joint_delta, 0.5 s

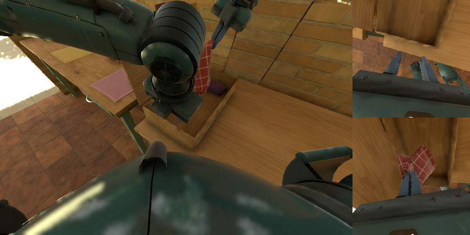R joints 121 41 -110 75 124 -79 77, 559 -211 318, 15 33 -93, -70 -64 -34, 3. L joints 116 9 -91 121 95 -87 68, 316 -29 242, 34 0 -94, -66 -71 -24, 44. Torso joints 373. Base. Head -8 52. Camera 104 -10 493, 61 -9 -79, -14 -99 0

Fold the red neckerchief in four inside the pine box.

R500500500500500501501497 B500500500
